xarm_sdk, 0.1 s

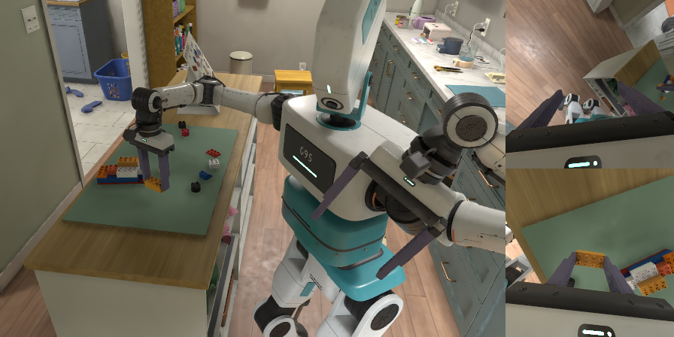R 421 -346 90, -1 1 -100, 51 -86 -1, 62. L 250 285 322, 35 -25 -90, 40 -83 39, 128. Base. Camera 637 645 770, -40 -74 -53, -89 45 4
right.set_servo_cartesian([420.8, -346.5, 89.8, -179.3, 0.4, 30.9])
right.set_gripper_position(413)
left.set_servo_cartesian([249.8, 284.7, 321.8, 156.6, -10.8, 30.5])
left.set_gripper_position(850)
base.move(0.0, 0.0, 0.0)

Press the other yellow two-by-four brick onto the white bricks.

right.set_servo_cartesian([433.9, -381.0, 94.8, -179.6, 0.0, 39.9])
right.set_gripper_position(347)
left.set_servo_cartesian([249.9, 284.8, 321.7, 156.6, -10.8, 30.5])
